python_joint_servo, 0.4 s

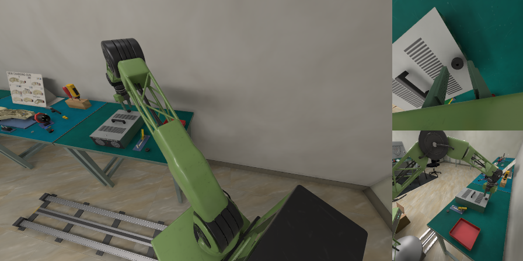R joints 0 50 72 0 59 156, 1033 2 119, 0 0 -100, 41 -91 0, 40. Torso joints 566. Camera 5 142 693, 57 -47 -67, -63 -78 0
arm.servo_j([-0.002, 0.865, 1.248, -0.003, 1.028, 2.726])
arm.gripper.move(0.040)
torso.move(0.566)

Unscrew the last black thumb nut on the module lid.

arm.servo_j([0.000, 0.868, 1.260, 0.005, 1.007, 2.718])
arm.gripper.move(0.036)
